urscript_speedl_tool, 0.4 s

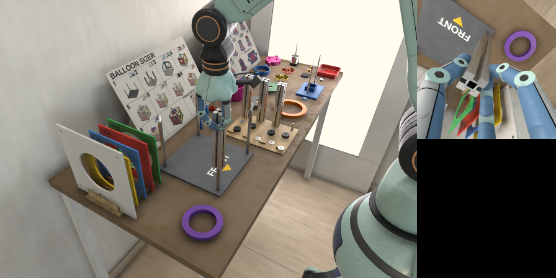R 20 432 633, 3 100 7, -48 7 -88, 16, tips 0 -32 154, 7 5 146, -7 4 148. Base. Camera 690, 0 60 80, 100 0 0

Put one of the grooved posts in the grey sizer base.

speedl(in_tool([0.000, 0.011, 0.170, 0.00, 0.00, 0.00]), a=5)
rq_move(252)
set_thumb([0.000, 0.000, 0.000])
set_index([0.000, 0.000, 0.000])
set_middle([0.000, 0.000, 0.000])
set_base([0.000, 0.000, 0.000])
